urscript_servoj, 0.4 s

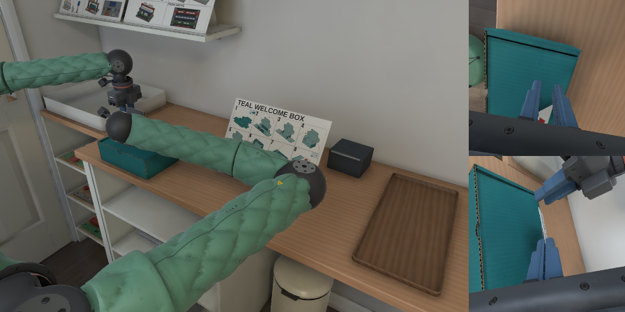R joints 90 20 -85 119 -148 70 3, 714 214 158, 74 51 -44, 53 -4 85, 0. L joints 107 55 -97 102 100 -94 -47, 779 321 134, 1 -1 -100, 100 -7 1, 18. Torso joints 519. Base. Camera -24 -576 661, 75 43 -51, 50 -87 1
servoj([1.5712, 0.3476, -1.4751, 2.0776, -2.5807, 1.2135, 0.0551]) # right
rq_move(255) # right
servoj([1.8612, 0.9520, -1.6874, 1.7854, 1.7443, -1.6340, -0.8148]) # left
rq_move(213) # left
set_torso([0.519])
set_base([0.000, 0.000, 0.0000])

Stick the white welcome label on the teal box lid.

servoj([1.5649, 0.3444, -1.4775, 2.0742, -2.5903, 1.2106, 0.0575]) # right
servoj([1.8609, 0.9526, -1.6872, 1.7863, 1.7423, -1.6305, -0.8111]) # left
set_base([0.000, 0.000, -0.0011])
